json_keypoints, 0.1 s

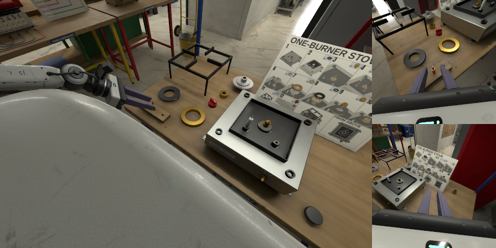R 456 -336 1113, 73 39 -56, 47 -88 0, 19. L 360 434 873, 64 -36 -68, -48 -87 1, 43. Base. Camera 127 46 1302, 46 37 -81, 63 -78 0
{"right": {"points": [367.9, -383.1, 1180.5, 446.3, -318.7, 1113.4, 464.9, -353.5, 1113.3]}, "left": {"points": [282.9, 476.8, 954.3, 344.5, 406.2, 873.1, 374.8, 460.9, 872.7]}, "base": [0.0, 0.0, 0.000]}

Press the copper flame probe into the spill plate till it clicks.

{"right": {"points": [368.1, -383.2, 1180.2, 446.5, -318.8, 1113.1, 465.0, -353.6, 1112.9]}, "left": {"points": [291.3, 472.0, 933.4, 353.1, 401.7, 852.1, 383.3, 456.4, 851.7]}, "base": [0.1, 0.0, 0.000]}
